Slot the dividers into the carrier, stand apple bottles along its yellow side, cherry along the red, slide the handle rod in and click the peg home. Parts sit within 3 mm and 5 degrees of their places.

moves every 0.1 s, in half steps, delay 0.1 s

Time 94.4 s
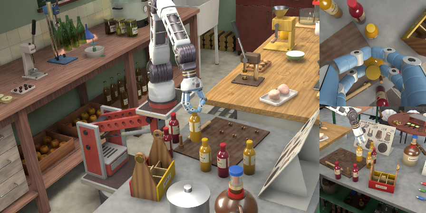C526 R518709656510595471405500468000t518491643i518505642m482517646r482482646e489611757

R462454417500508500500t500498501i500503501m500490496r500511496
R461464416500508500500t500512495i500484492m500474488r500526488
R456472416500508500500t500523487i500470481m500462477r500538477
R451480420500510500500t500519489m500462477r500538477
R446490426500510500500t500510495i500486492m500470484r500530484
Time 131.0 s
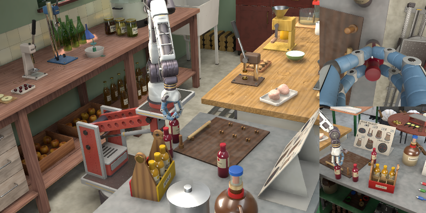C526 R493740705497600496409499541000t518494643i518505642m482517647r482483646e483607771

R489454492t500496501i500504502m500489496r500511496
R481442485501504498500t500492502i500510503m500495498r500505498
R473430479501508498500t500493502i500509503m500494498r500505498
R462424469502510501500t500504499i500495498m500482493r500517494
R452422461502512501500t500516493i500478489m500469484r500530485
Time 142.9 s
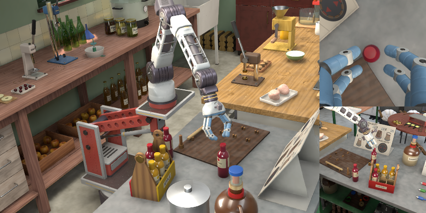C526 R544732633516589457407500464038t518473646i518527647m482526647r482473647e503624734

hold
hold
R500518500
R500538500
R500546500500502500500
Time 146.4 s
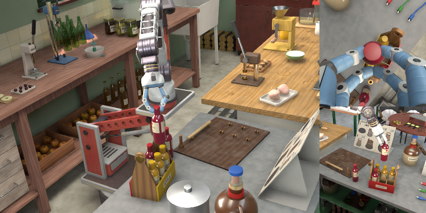C526 R474690623505589455401500489017t518484646i518517646m482505642r482495642e477616745

R428532478500512500500
R438548476499510502500
R452560475497508501500
R462562478
R474556482498504499500
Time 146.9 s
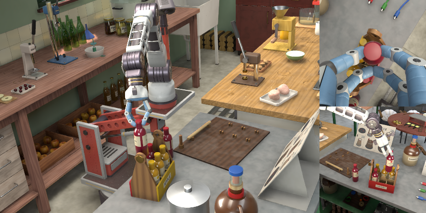C526 R458704617502589455400500497017t518484646i518517646m482505642r482495642e472621736

R482544486
R489528492
R494514495499500502500
R496504498
hold
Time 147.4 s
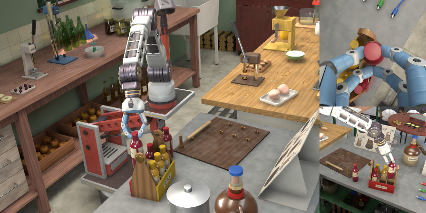C526 R455712614501589454400500499017t518484646i518517646m482505642r482495642e470624731

R501494503
Ri499460477
Ri499460477
Ri499461477
R500500500i499461477
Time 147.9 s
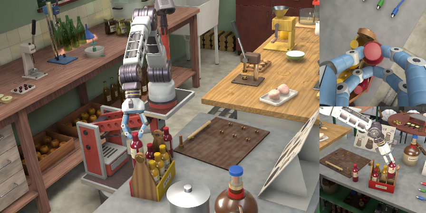C526 R456712614501589454400500499017t518484646i518517647m482505642r482495642e470624731

R501510498i499461477
R500520496i498461477
R501524494i498461477
R501526494499500502500i498461477
R502530496i498461477
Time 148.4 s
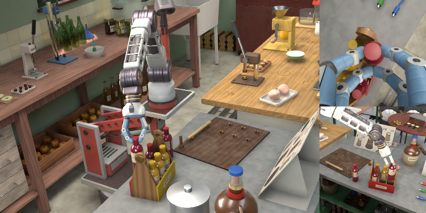C526 R456717613501589454400500499017t518484646i518517647m482505642r482495642e470625729

R501538498i498460477
R498546499i498461477
R500552500i498461477
R499552502i498460477
R499550502i498460477
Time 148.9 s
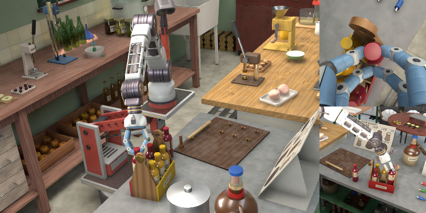C526 R456732613500589455400499499017t518484646i518517647m482505642r482495642e469630724

R499548502i498460477
R500540500i498460477
R502532501i498460477
R500524500500500500500t501515494i499478491m500486493r500514493
R500512500t500501500i500499500m500499500r500501500
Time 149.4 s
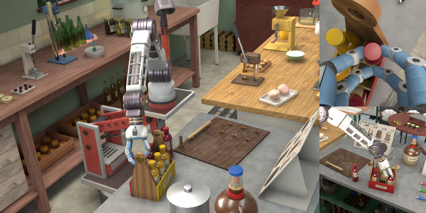C526 R456742612500589454400499499018t518483646i518517647m482505642r482495642e469633719

Rt500499500i500501500m500501500r500499500
hold
Rt500500499m500500499r500500499
Rt500499500i500501500
Rt500496500i500505500m500504500r500496500
Rt500492500i500507499m500513502r500488502
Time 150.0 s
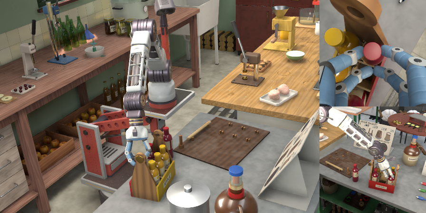C526 R456743613500589454400499499023t518480646i518520647m482507642r482492642e469634719

Rt500493500m500514503r500486503
Rt500498500i500502500m500512503r500488503
R500488500m500507502r500493502
R499466502r500496501
R500446509t500499501i500502500m500504501r500496501
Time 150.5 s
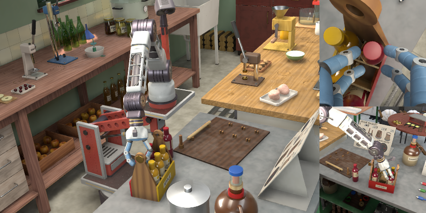C526 R456741613500589455400499499035t518474646i518525647m482523646r482477646e469632720

R500434525
R501426541502500501500t500499500
R503422554503502499500
R510428566503502499500m500501500r500499500
R516438576504502500500
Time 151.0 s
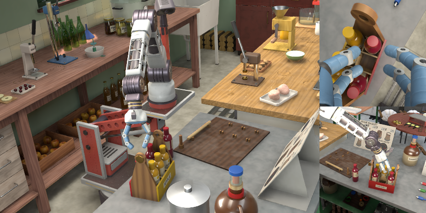C526 R456723622500589455400500500038t518473647i518527647m482526647r482474647e471621736

R526454584
R533472587505502498500
R539490588507502499500
R547504586507502499500
R554518582507502499500
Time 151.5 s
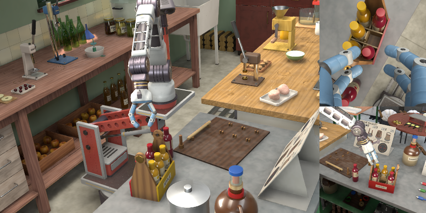C526 R465714646499591459400500501038t518473646i518527647m482527647r482473647e476611756

R556532574
R559542567504500500500
R560546563504500500500
R553546555
R541536542503502499500
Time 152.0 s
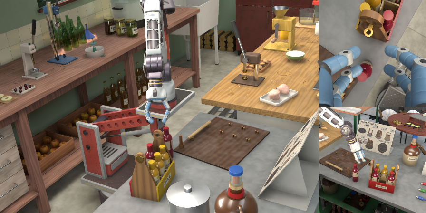C526 R480724665499593462400499502038t518473646i518527647m482527647r482473647e481609765

R525522525
R511510510
hold
hold
hold
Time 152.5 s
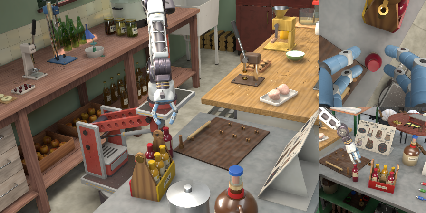C526 R485728669498593463400499503038t518473646i518527647m482527647r482473647e482608766

R500520500
R499538502
R499546502
R500540500t500501500i500498500m500498500r500502500
R501534498t500505500i500494500m500495500r500505500
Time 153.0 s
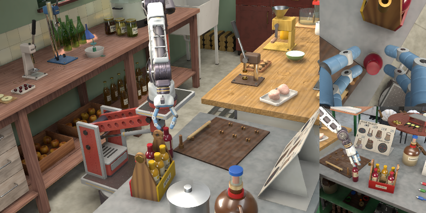C526 R485735670499593463400500503038t518473646i518527647m482527647r482473647e482610761

R500524500t500508500i500491500m500491500r500509500
R499514502t500510500i500490500m500489500r500511500
Rt500502500i500496499m500496499r500504499
Rt500510496i500484494m500484494r500516494
Rt500518491i500473486m500471485r500529485
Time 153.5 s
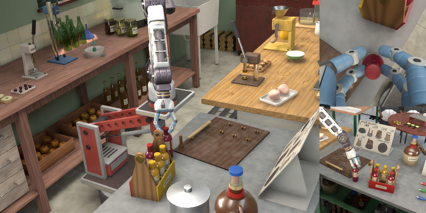C526 R485740670499593463400500503014t518484646i518514645m482518646r482482646e482611757

Rt500524487i500467480m500463478r500538478
Rt500515491i500478486
Rt500508496i500488494m500472486r500528486
Rt500501500i500498500m500481492r500519492
Rt500494502i500507503m500491497r500509497
Rt500490503i500513505m500497499r500503499
Rm500497499
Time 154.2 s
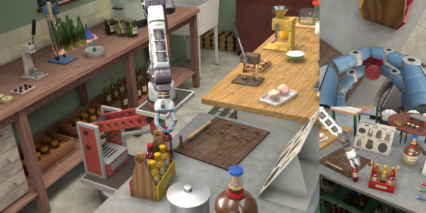C526 R485740670499593463400500503001t518488643i518506642m482518646r482482646e482611757

Rt500504499i500495498m500484494r500516494
Rt500518492i500477487m500470485r500530485
R500498500t500523488i500470481m500463478r500537478
R500490500t500515491i500480487
R498482499t500507496i500490495m500472486r500528486
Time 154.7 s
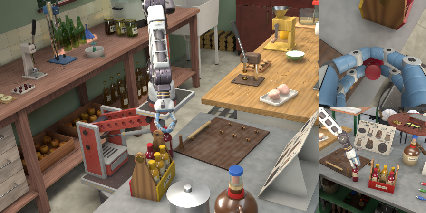C526 R485740670499593463400500503000t518492641i518502639m482517646r482483646e482611757

R493470496t501500500i500499500m500481492r500519492
R486460493t500493503i500508504m500491497r500510497
R476450490t500489504i500514506m500497499r500503499
R463442485498502499500t500492503
R448438479t500507497i500492496m500481492r500519492
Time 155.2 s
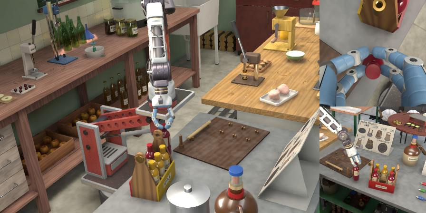C526 R481731668499593463400500503013t518483645i518512644m482518647r482482647e480609763

R440438473497502501500t500520490i500473485m500467482r500533482
R432436466t500522489i500470482m500463478r500537478
R427436462497504501500t500513492i500481488
R428438456497504501500t500507497i500491495m500472486r500528486
R431442450497504501500t500499500i500499500m500481492r500519492
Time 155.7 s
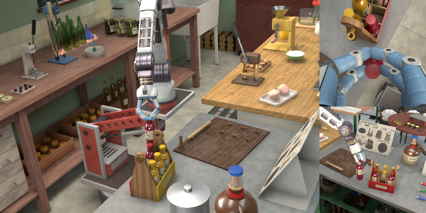C526 R463715659498592460400500506000t518492641i518502639m482517646r482483646e476609764

R436446441496502503500t500493503i500509504m500491497r500510497
R444452434496502503500t500489504i500515506m500497499r500503499
R459462427497504501500t500492503i500513505
R476474422496506500500t500507497i500492496m500481492r500519491
R497488419495504502500t500520490i500473485m500467482r500533482
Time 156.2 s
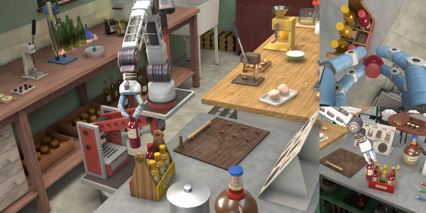C526 R449703641496591458400500509017t518482645i518515645m482518647r482482647e471613752

R516498422495504502500t500522489i500469482m500463478r500538478
R531506433t500513493i500481488r500537478
R540512444496502500500t500506497i500491495m500472486r500528486
R542516459497502501500t500499500i500500501m500481492r500519492
R537514472t500493502i500509504m500490496r500509496
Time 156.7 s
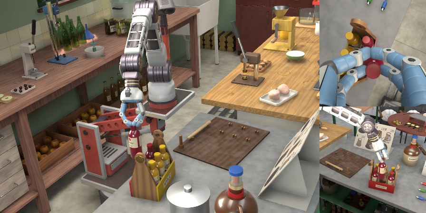C526 R455706622494589454401499511000t518492641i518503639m482517646r482483646e473619739

R526508484t500489504i500515506m500497499r500502499
R515502492t500497502i500505502m500489496r500511496
R508500497t500512495i500485492m500474488r500526488
Rt500523488i500470481m500462477r500538478
Rt500518490i500476485m500463478
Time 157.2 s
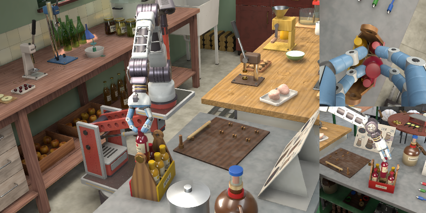C526 R460708619493589454401499512004t518488643i518508642m482518646r482483646e474620737

R499494502t500510495i500486492m500467482r500532482
Rt500503499i500495499m500476489r500524489
Rt500496502i500504503m500486494r500514494
Rt500490504i500513506m500496499r500504499
Rt500490503i500514505m500497499r500503499
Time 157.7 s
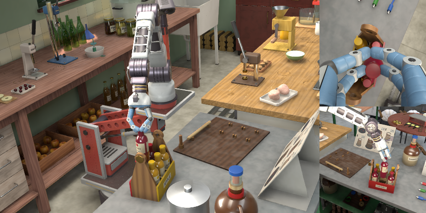C526 R460708619493589454401499512000t518489643i518505641m482518646r482482646e474620737

Rt500501499i500500499m500486494r500514494
Rt500516493i500479489m500471485r500529485
Rt500523489i500469482m500462478r500538478
Rt500516492i500478487
Rt500509496i500488494m500469484r500531484
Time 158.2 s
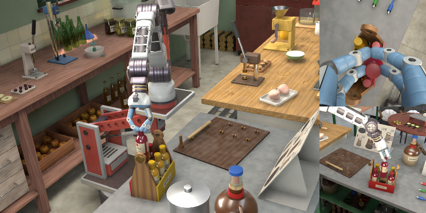C526 R460708619493589454401499512000t518492641i518503639m482517646r482483646e474620737

Rt500502499i500497499m500478490r500522490
Rt500495501i500506502m500487495r500512495
Rt500489503i500515505m500497499r500503499
Rt500490503m500497499r500503499
Rt500504499i500495498m500483493r500518493
